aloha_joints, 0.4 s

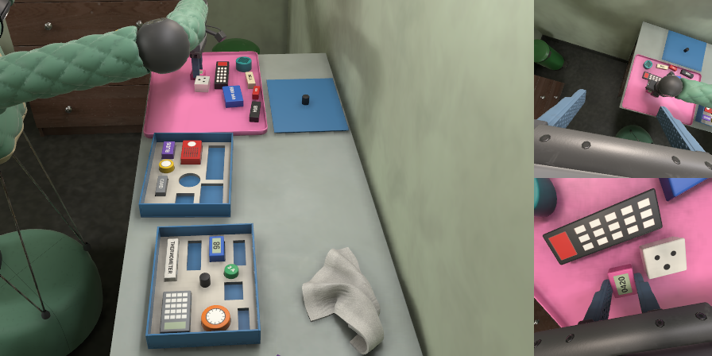R joints 105 9 -107 98 -78 74 99, 684 190 30, 0 0 -100, -24 -97 0, 35. L joints 137 68 -91 117 105 -103 50, 584 386 478, 43 0 -90, 0 -100 0, 110. Torso joints 547. Base. Camera 659 -1447 966, 12 75 -65, 99 -14 2
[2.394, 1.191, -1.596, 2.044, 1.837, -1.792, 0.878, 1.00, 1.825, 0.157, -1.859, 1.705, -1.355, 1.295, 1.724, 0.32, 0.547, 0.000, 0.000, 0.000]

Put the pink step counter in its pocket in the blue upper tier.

[2.395, 1.192, -1.595, 2.045, 1.837, -1.792, 0.878, 1.00, 1.847, 0.162, -1.839, 1.705, -1.331, 1.318, 1.718, 0.00, 0.547, 0.000, 0.000, 0.000]
